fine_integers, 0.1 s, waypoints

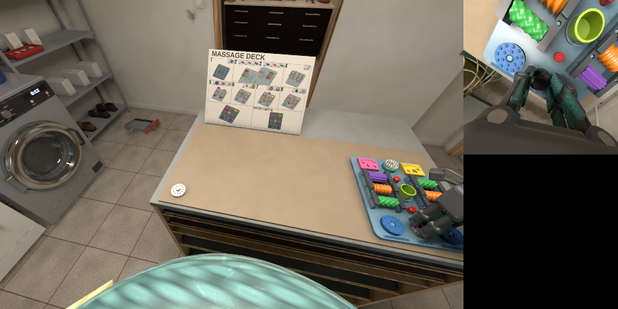R 493 -377 63, 1 0 -100, 51 -86 1, 33. Camera 125 27 541, 65 23 -73, 34 -94 0
49289,-37693,6309,30241,8229,153,3276

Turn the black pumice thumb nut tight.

49302,-37736,6298,29961,9370,83,3279
